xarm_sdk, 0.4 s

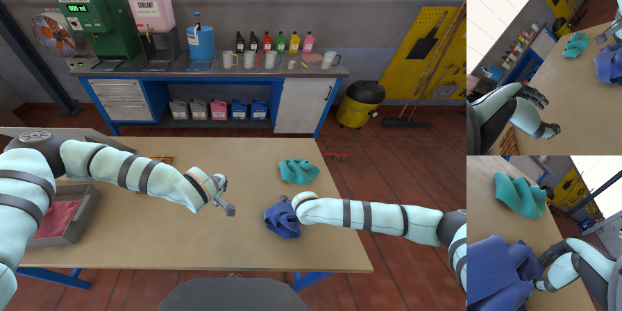R 391 -279 868, 0 0 -100, 62 -79 0, 29, tips 13 19 104, 18 60 105, 3 60 105. L 373 41 1022, 0 0 -100, -97 26 0, 39, tips 12 -13 105, 18 -65 105, 3 -65 105. Base. Head 0 45. Camera 86 -1 1504, 69 0 -72, 0 -100 0
right.set_servo_cartesian([391.1, -278.7, 868.0, -179.8, 0.1, 38.1])
right.set_gripper_position(305)
right.move_thumb(12.6, 18.6, 104.3)
right.move_index(18.0, 60.1, 105.3)
right.move_middle(3.2, 60.3, 105.1)
left.set_servo_cartesian([373.2, 41.3, 1021.8, -180.0, 0.2, -105.1])
left.set_gripper_position(415)
left.move_thumb(12.3, -13.3, 104.6)
left.move_index(17.8, -65.1, 105.4)
left.move_middle(3.1, -65.4, 105.4)
base.move(0.0, 0.0, 0.0)
head.move(0.1, 45.0)

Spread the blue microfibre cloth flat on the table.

right.set_servo_cartesian([388.6, -275.3, 866.1, -180.1, -0.3, 38.1])
right.move_thumb(12.7, 18.5, 104.3)
right.move_middle(3.2, 60.2, 105.4)
left.set_servo_cartesian([373.3, 41.4, 1021.8, -180.0, 0.2, -105.1])
left.set_gripper_position(419)
left.move_thumb(12.4, -13.0, 104.6)
left.move_index(17.7, -64.5, 105.4)
left.move_middle(3.2, -64.7, 105.3)
base.move(0.0, -0.2, 0.0)
